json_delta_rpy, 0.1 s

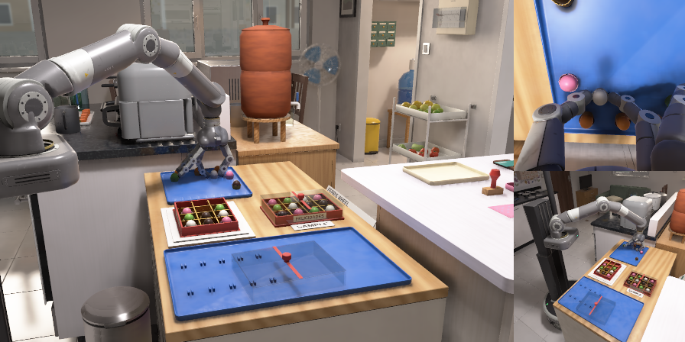R 692 334 28, 0 0 -100, -97 26 0, 27, tips 0 -25 176, 30 125 157, 0 25 178, -30 125 157. Base. Camera -8 -1214 535, 47 83 -29, 87 -50 -1

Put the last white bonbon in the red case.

{"arm": {"position": {"x": -2.1, "y": -4.7, "z": 12.7}, "grip": 0.08}}
